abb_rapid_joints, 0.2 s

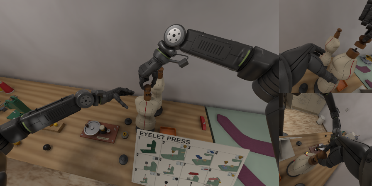R joints 98 26 -90 86 127 -72 -58, 481 3 386, 1 1 -100, -40 92 0, 15, tips 15 19 105, 14 55 105, 5 38 53, -8 35 47, -18 35 43. L joints 42 57 -58 112 90 -23 44, 495 85 279, -14 -87 -47, -99 16 0, 81, tips 12 10 103, 17 -87 105, 4 -89 106, -10 -90 102, -24 -88 86. Torso joints 809. Base. Camera 134 7 710, 69 5 -73, 8 -100 0
T_ROB_R: MoveAbsJ [97.8,26.1,-89.7,85.7,127.1,-72.3,-57.9], vmax, fine, tool0;
T_ROB_R: g_MoveTo 14.5;
T_ROB_R: Set_thumb [14.9,19.3,104.6];
T_ROB_R: Set_index [13.8,55.2,105.4];
T_ROB_R: Set_middle [5.3,37.6,53.1];
T_ROB_R: Set_ring [-8.0,35.2,47.0];
T_ROB_R: Set_little [-18.4,35.0,42.6];
T_ROB_L: MoveAbsJ [42.2,57.4,-58.5,111.8,90.0,-23.3,44.1], vmax, fine, tool0;
T_ROB_L: g_MoveTo 80.6;
T_ROB_L: Set_thumb [12.4,10.3,103.0];
T_ROB_L: Set_index [17.3,-87.3,104.8];
T_ROB_L: Set_middle [3.8,-89.5,105.5];
T_ROB_L: Set_ring [-10.4,-90.2,102.3];
T_ROB_L: Set_little [-23.7,-87.9,85.7];
Set_torso [808.9];
Set_base [0.0,0.0,0.0];

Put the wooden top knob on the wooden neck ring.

T_ROB_R: MoveAbsJ [97.9,26.4,-89.6,86.0,127.1,-72.3,-57.8], vmax, fine, tool0;
T_ROB_R: g_MoveTo 0.0;
T_ROB_R: Set_thumb [16.6,38.2,99.5];
T_ROB_R: Set_index [15.9,37.3,99.3];
T_ROB_R: Set_middle [5.3,37.7,53.1];
T_ROB_R: Set_ring [-8.1,34.9,47.2];
T_ROB_R: Set_little [-18.1,35.0,42.6];
T_ROB_L: MoveAbsJ [42.4,57.1,-58.6,111.8,89.2,-23.3,44.8], vmax, fine, tool0;
T_ROB_L: Set_thumb [12.6,11.0,103.8];
T_ROB_L: Set_index [17.3,-88.9,104.7];
T_ROB_L: Set_middle [3.8,-89.7,105.5];
T_ROB_L: Set_ring [-10.5,-89.9,102.0];
T_ROB_L: Set_little [-23.8,-88.4,85.4];
Set_base [0.0,0.1,0.0];
